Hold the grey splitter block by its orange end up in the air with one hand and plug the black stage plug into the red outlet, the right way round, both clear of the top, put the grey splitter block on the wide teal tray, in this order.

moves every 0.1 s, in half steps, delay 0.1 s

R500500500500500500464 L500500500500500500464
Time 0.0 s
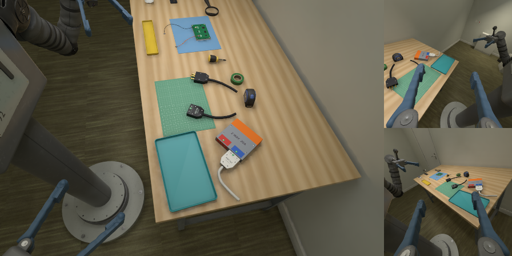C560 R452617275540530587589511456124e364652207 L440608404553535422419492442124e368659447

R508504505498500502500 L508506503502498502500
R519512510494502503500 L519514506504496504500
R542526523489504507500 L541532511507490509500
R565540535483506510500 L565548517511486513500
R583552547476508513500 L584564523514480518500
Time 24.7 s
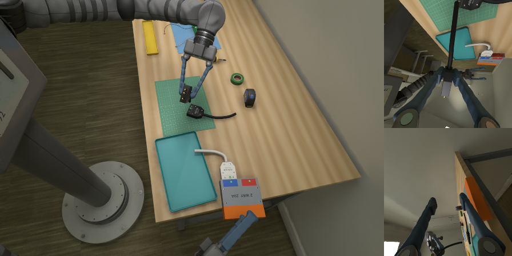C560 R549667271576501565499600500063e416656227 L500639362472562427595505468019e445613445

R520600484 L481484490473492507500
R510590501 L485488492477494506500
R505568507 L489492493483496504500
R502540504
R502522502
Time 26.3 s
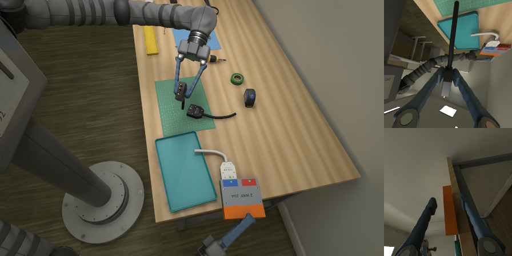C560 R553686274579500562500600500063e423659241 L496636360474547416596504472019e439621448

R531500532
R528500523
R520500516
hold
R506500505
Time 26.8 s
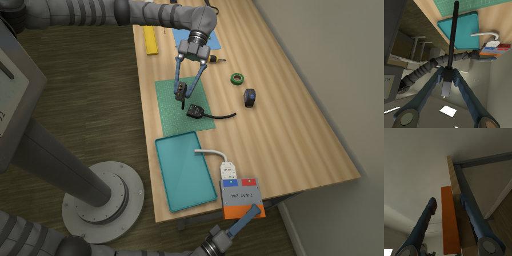C560 R559686281579500561500600500063e430656247 L496636360474547416596504472019e439621448

hold
R500500500500500500460
R500500500500500500460
R500500500500500500460
hold
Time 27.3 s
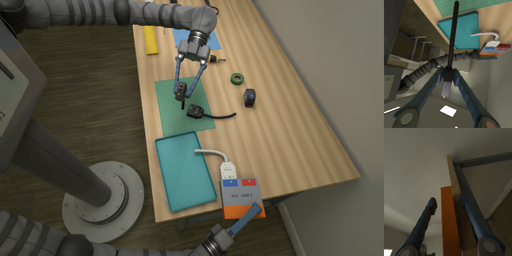C560 R559686281579500561500600500063e431656248 L496636360474547416596504472019e439621448

R500500500500500500460
R500500500500500500463
hold
hold
hold
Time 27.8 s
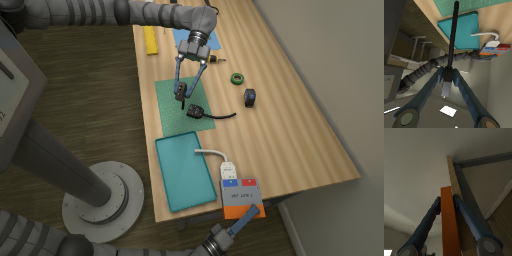C560 R559687281579500561500600500027e431655248 L496636360474547416596504472019e439621448

hold
R500498500
R500490500
R500480500
R500462500
R500444504500500500500
R498428516e476510477
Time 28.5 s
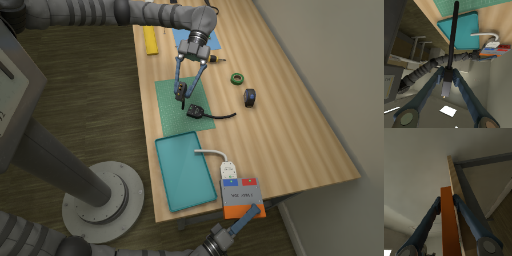C560 R559684281579500561500600499027e429656246 L496636360474547416596504472019e439621448

R495418528500498500500
R485410545500496498500
R474408551496494496500
R452410553493492493500
R434410551489490491500
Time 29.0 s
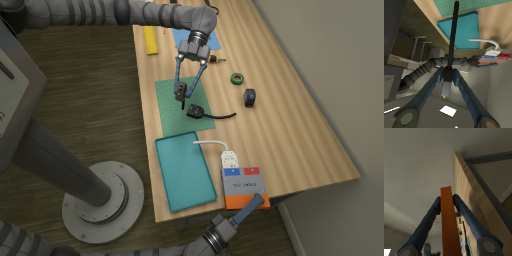C560 R558669287578501562501600496027e424658240 L496636360474547416596504472019e439621448

R412412547485488490500
R401412543483486488500
R395412543481484486500
R395414543482484484500e472442404
R400414545480482482500e483438416
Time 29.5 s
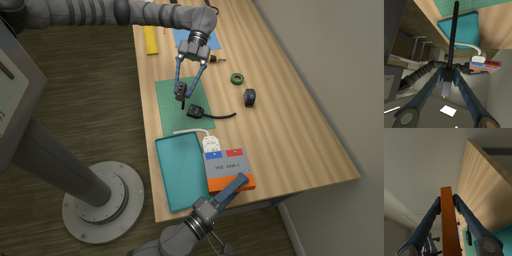C560 R541651297574503567510598484027e415652221 L496636360474547416596504472019e439621448

R408414548476482479500e491442433
R414414551475480475500
R418414553473480473500
R417416555473480471500
R419416555473480469500
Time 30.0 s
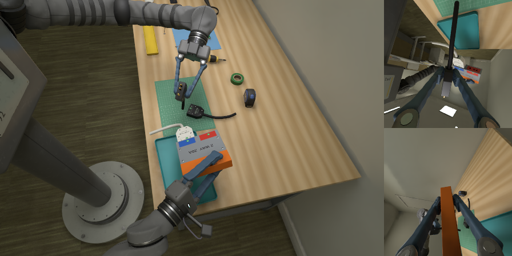C560 R522634307566505575529590468027e413641207 L496636360473547416596504472019e439621448

R422418554473480469500
R426422550473478469500
R435428543475478467500
R446436536478480465500
R459444528480480464500e524448481 L500500496
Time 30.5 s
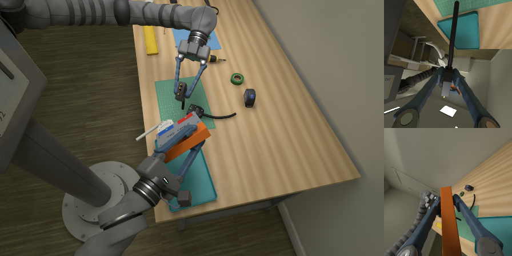C560 R506618317556508582553573457027e415634203 L496636360473547416596504472019e439621448

R467450523482480464500 L499500492
R472454519484480462500 L498502486
R472456517484478462500 L496504479
R472454517484478460500 L495504473
R474456517484478460500 L494504467
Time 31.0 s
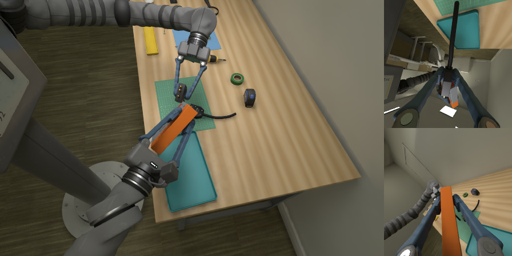C560 R498608322546506589576549457027e420624200 L496637358474547416596504472019e439622447

R474456517484478460500 L494506465
R474458517484480462500 L494506467
R474458517484480462500 L493506469
R476462515486482466500 L493504471
R481468512489484473500 L494504477
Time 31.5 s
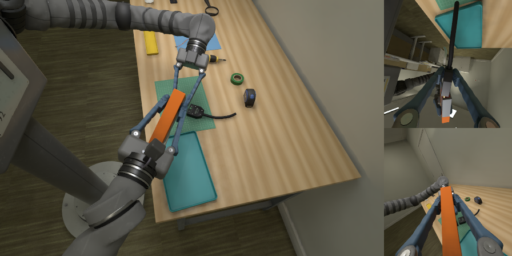C560 R493599326534507594592519466027e424621201 L495638351473547416596504472019e440624444

R487476509492490481500 L498502484
R491486505495494487500
R496492504
hold
hold
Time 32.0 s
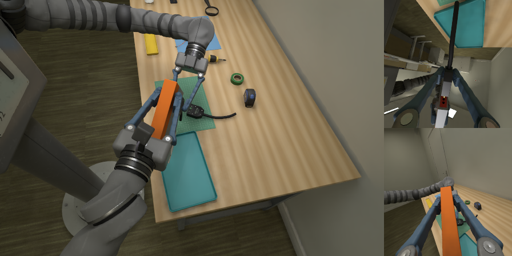C560 R490595327528508596596504472027e426620202 L494638348474547416596504472019e441625443

hold
L498494496
L497488492498500500500
L497482490
L497482490
L499486492e505504491
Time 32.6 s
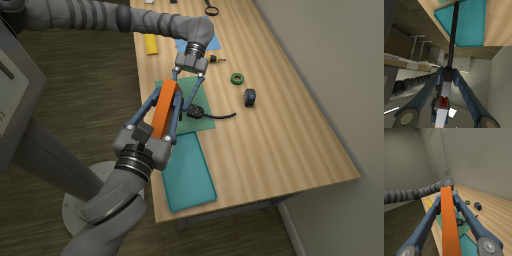C560 R490595328528508596596504472027e426620202 L494637347474547416596503472019e441625443

L499490494
hold
hold
hold
L500496500498502498500
L500494498
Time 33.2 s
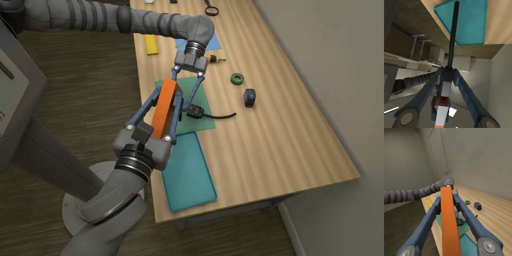C560 R490595328528508596596504472027e426620202 L494635345474547416596503472019e441625442

L501488494
L499484492500502500500
L497482492
L497484492
hold
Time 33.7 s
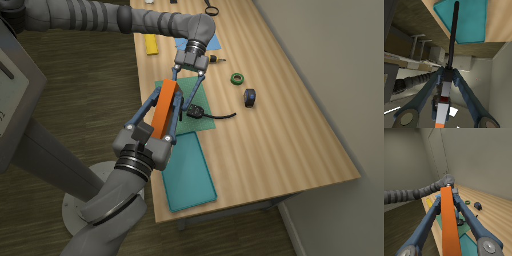C560 R490595328527508596596504472027e426620202 L494633344473547416596502471019e442624441

hold
hold
hold
L498492496
L497490494
L497484490
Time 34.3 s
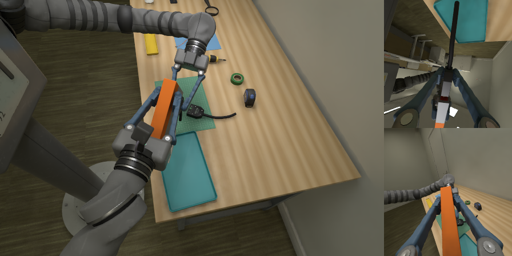C560 R490594327527508596596504472027e426620202 L494632344473547416596503471019e443624441

L495478487
L496472485
L494470483
R500506504498500500500 L494468481
L494468481
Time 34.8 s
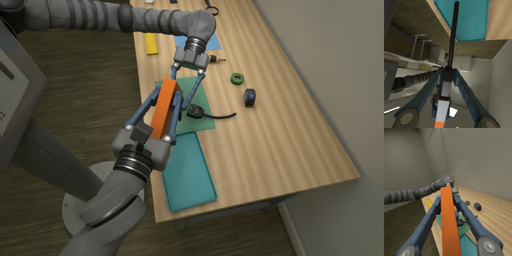C560 R490593327528508596596504472027e426619202 L493629342473547416596503471019e444623440

L494468483
L494472485
L495476487
L495478489
hold
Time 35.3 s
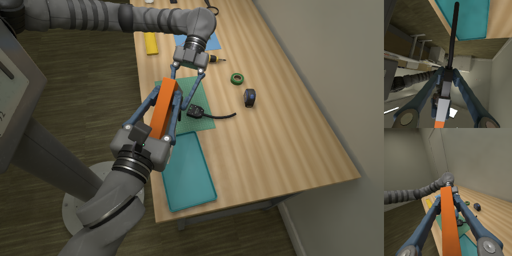C560 R490592326528508596596503472027e426619201 L493627341473548416596503471019e444622439

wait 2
L495484491
L496488496
L498496500
L499504506
L499512508
L501516512
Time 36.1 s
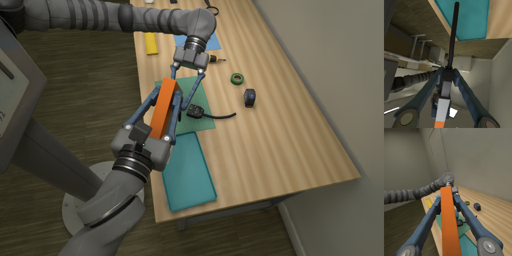C560 R490593327528508596596503472027e426619202 L493628341473548416596503471019e444622440

L501516510
L503514510
hold
hold
R500492496 L501506506
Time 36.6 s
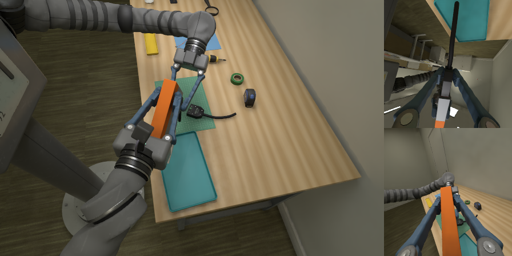C560 R490596328528509596596503472027e426620202 L493630343472547416595503470019e443623440

hold
hold
L502498502
L500494498500500498532
L500492498
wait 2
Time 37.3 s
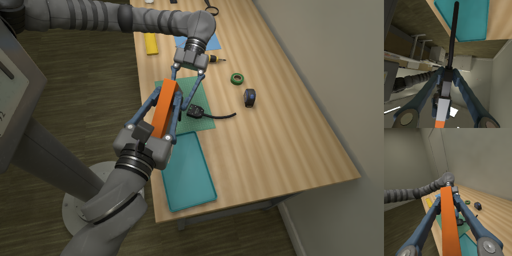C560 R490595328527509596596504472027e426620202 L493630343473547416595503470026e443623440

hold
hold
hold
L503496508
L506490521
L513478542
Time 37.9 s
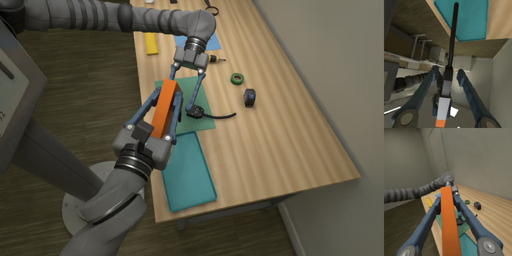C560 R490595328527509596596503472027e427619202 L494629343473547416595502470051e443623440

L517468562500500502540
R500500500504502502500 L523456583500500500540
R500504498505502507500 L523450597500500500540
R502512498507504513500 L523448605500500500540
R504518496508506519500 L521448603500500500540
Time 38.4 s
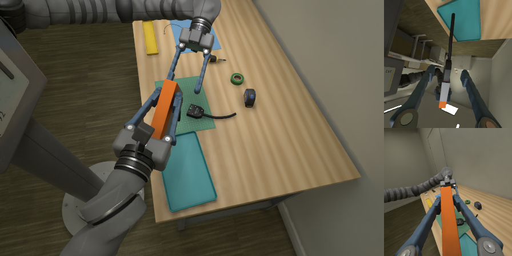C560 R490596327528508596596506471027e426620202 L498621358473547416596502470085e443616445

R506524497511508525500 L519458587500500500533
R507530495515510532500 L513468564
R507534495516512536500 L506482537
R507536495516512538500
R507536495516512540500
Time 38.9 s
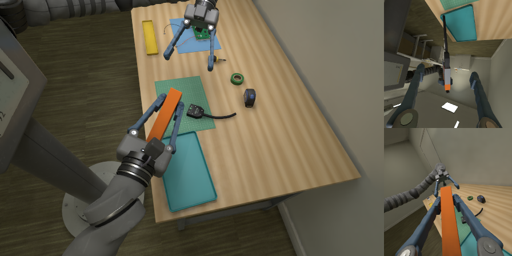C560 R492601327533506594590528467027e423622201 L501614373473546416596502471124e442608451

R509538493516512540500
R509538493516512540500
R507538493516512540500e487502492
R509540493518512540500e487504492
R509542493518512540500e484510496
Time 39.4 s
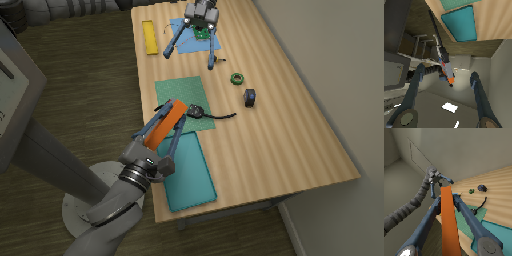C560 R493610325539506592576555464027e420624200 L501614373473547416596502470124e442607451

R511548491520512538500e482520500
R513552487522512539500
R518560486524512537500 L500500500
R520564484526512537500
R524570483526512537500
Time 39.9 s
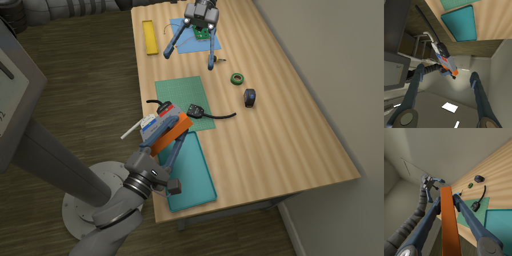C560 R496621323545504589555577469027e416628200 L501614373473547416596502470124e442607451

R524572483526512535500
R524576481526514535500 L500500500
R524576481528514535500
R529580477529514533500
R533584475529512533500
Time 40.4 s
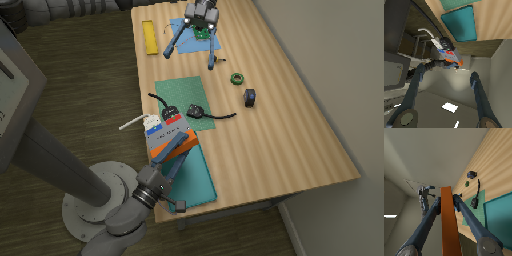C560 R501636320553500585532593480027e409640204 L501614373473547416596502471124e442607451

R537588472529512529500
R538590470529512527500
R535584472527512525500
R533572473524510521500
R526552481518508516500
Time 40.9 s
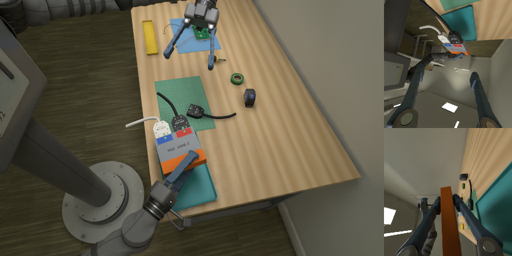C560 R509654314559495580513599496027e398658218 L501614373473547416596502471124e442607451

R518536486513506511500
R511520493509504509500
R504510496
hold
hold
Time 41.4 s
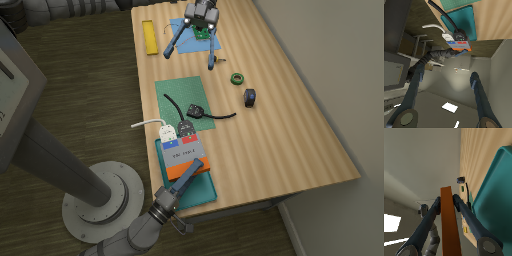C560 R512661311562494578507600502027e395663225 L501614373473547416596502470124e442607451

hold
R500498500502500502500
R500500500498500502500
R500504502490500501500
R500510504482500500500
R500512502476500499500
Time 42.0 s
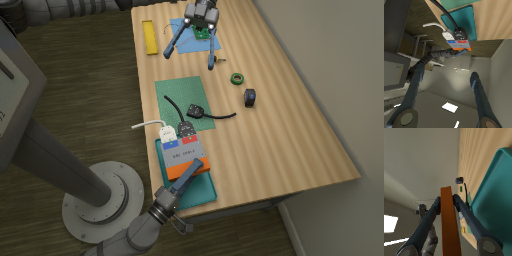C560 R512662312563497578508600498027e396662223 L501614373473547416596502470124e442607451

R498514502472498499500
R498514502472498499500
R498514504472498499500
R497510506476500499500e586378429
R498508504480500500500e598358434
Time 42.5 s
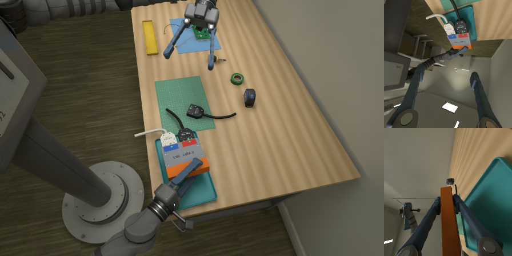C560 R512665313562512577510597476027e405650211 L501614373473547416595502470124e442607451

R498510496484500500500e594360450
R499516490486500502500e567396473
R499518492488500501500e544434489
R499518494e523470496
R500520496490498499540e508492501
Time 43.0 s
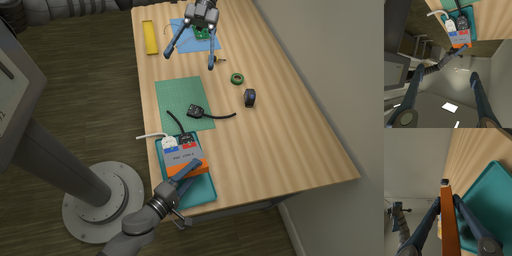C560 R511668313563520575510594466027e421626202 L501614373473547416595502470124e442607451

R500516496492498497540
R502510498494500497540
R500506498494500497540
R502504498494500497540
R502498498496500498540
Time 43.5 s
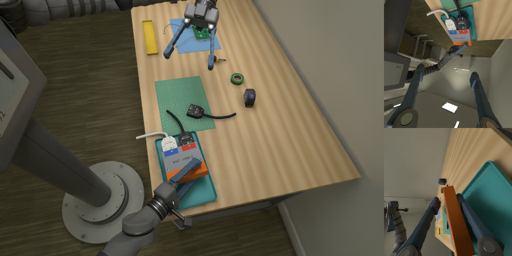C560 R511670312563522575511592464058e421627202 L501614373473547416596502470124e442607451

R502500498498500500540
R502498498500500500540
R500498498500500500540
R500500498500500500540
R500500498500500500523
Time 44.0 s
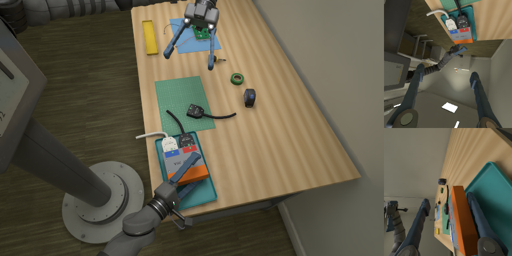C560 R511670312563522574511592463113e422626202 L501614373473547416596502470124e442607451

R500500500
hold
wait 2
R504496486500498500500
R509498471498496500500e445558502
R514500449498494500500e419586509
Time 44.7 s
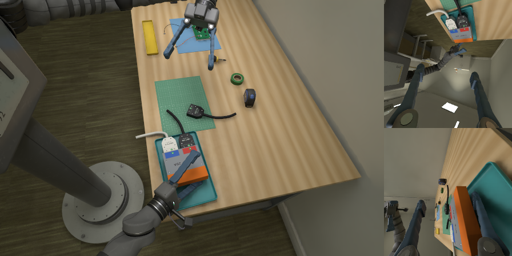C560 R511670312563522575512592463124e421627202 L501614373473547416596502470124e442607451

R515500433498492500500e418582513
R513482435500492500500e443548504
R510458449502492500500e473504489
R508436465502494500500
R507418473500494500500
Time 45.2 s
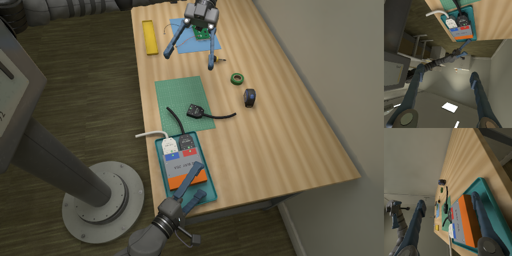C560 R514668301559523578513592463123e408639203 L501614373473547416596502471124e442607451

R505412474500494500500
R504418478500494500500
R502438484
R501460490
R500480496500498500500
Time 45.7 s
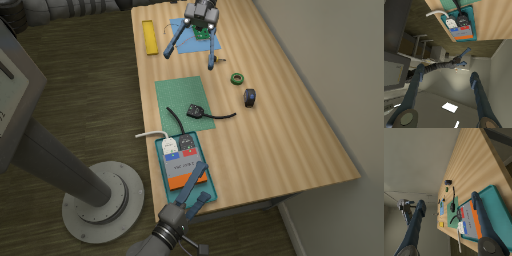C560 R515651296556523580515592464123e410629197 L501614373473547416596502470124e442607451

hold
hold
hold
hold
hold
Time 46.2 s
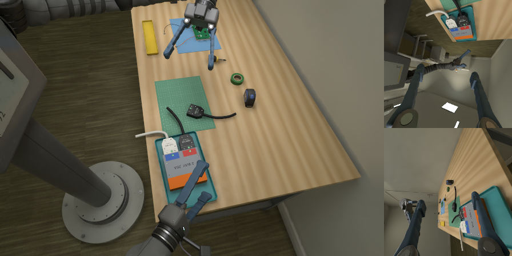C560 R515649295555523580515592464123e410628196 L501614373473547416596502470124e442607451

hold
hold
hold
hold
hold
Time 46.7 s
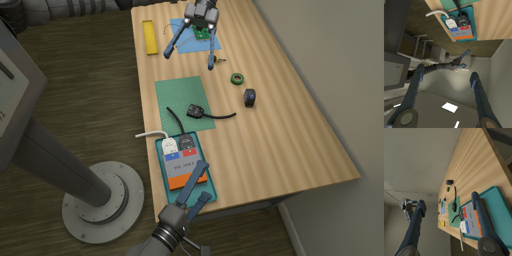C560 R515649295555523580515592464123e410628196 L501614373473547416596502470124e442607451

done
